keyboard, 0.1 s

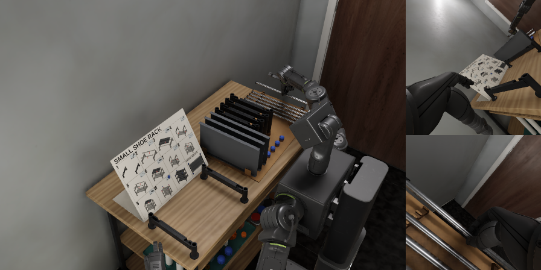R 437 1336 1826, -11 99 -2, 55 7 83, 9, tips 10 31 105, 17 53 106, 2 52 106, -8 34 55, -18 33 50. L -146 1261 770, -11 79 60, 10 61 -79, 81, tips 12 10 103, 20 -89 104, 5 -89 105, -9 -34 55, -18 -33 50. Base. Camera 1407, 0 67 74, 100 0 0

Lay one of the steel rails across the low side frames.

R> x9 thumb 0 2 -1 index 0 -1 -1 middle 0 -2 -1
